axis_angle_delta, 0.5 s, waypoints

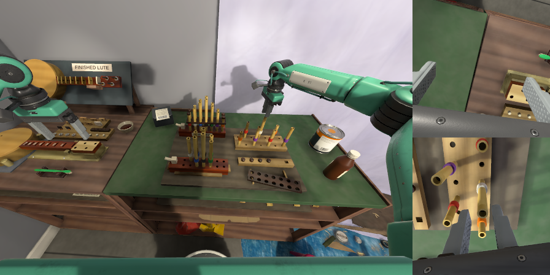R 737 -310 1115, 0 0 -100, 99 12 0, 27. L 481 467 1201, 0 0 -100, 0 100 0, 110. Base. Camera 138 0 1523, 72 0 -70, -1 -100 0

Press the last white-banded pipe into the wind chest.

right position: 0.3 -0.6 -3.2; rotation: -0.74 -0.68 -0.03 0.3
left position: 0.0 0.0 0.0; rotation: 0.47 -0.88 -0.02 0.1
base: 0.0 0.0 0.0
